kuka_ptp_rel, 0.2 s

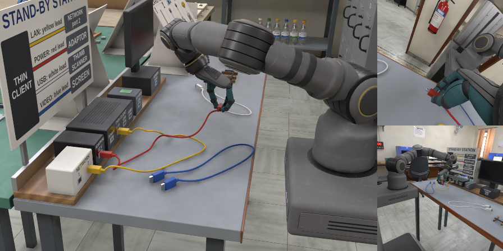R joints -30 65 -80 95 34 100 140, 349 -175 92, -5 -17 -98, -96 28 0, 8, tips 12 29 104, 19 48 106, 3 51 105. Torso joints 516. Base. Camera 253 924 552, 14 -89 -43, -99 -17 2

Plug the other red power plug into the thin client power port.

PTP_REL {A1 -0.18, A2 0.13, A3 -0.03, A4 -0.10, A5 -0.10, A6 0.03, A7 -0.29}
GRIP(0.0)
